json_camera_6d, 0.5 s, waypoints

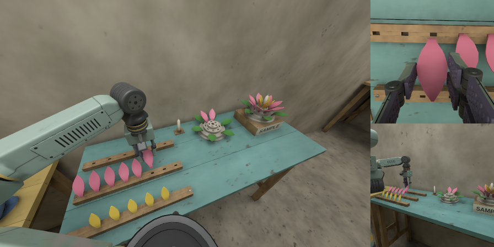R -149 118 486, 0 75 66, -93 24 -28, 38. Base. Camera 1349, 0 -76 -65
{"arm": {"position": [-0.149, 0.118, 0.486], "rotation": [0.365, 0.611, -0.702, -0.931, 0.239, -0.276], "gripper": 0.038}, "base": [0.000, 0.000, 0.000]}

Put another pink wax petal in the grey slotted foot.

{"arm": {"position": [-0.033, 0.028, 0.574], "rotation": [0.802, 0.401, -0.442, -0.597, 0.515, -0.615], "gripper": 0.037}, "base": [0.000, 0.000, 0.000]}
